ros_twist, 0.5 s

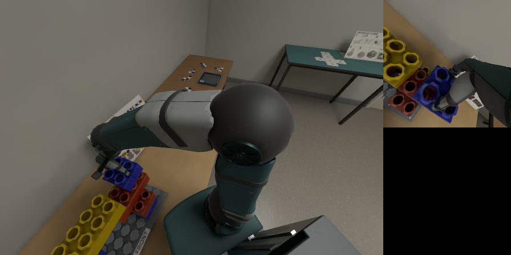R 346 309 329, -17 -16 -97, 69 68 -23, 83, tips 15 -1 125, 21 97 127, 4 97 125. Base. Camera 11 141 856, 60 -27 -75, -41 -91 0

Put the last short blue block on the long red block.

twist: {linear: {x: 0.002, y: -0.001, z: -0.052}, angular: {x: 0.00, y: 0.00, z: 0.00}}
gripper: {position: 0.068}
thumb: {thumb_x: -0.003, thumb_y: 0.000, thumb_z: 0.000}
index: {index_x: 0.000, index_y: 0.000, index_z: 0.000}
middle: {middle_x: 0.000, middle_y: 0.000, middle_z: 0.000}
cmd_vel: {linear: {x: 0.000, y: 0.000}, angular: {z: 0.000}}
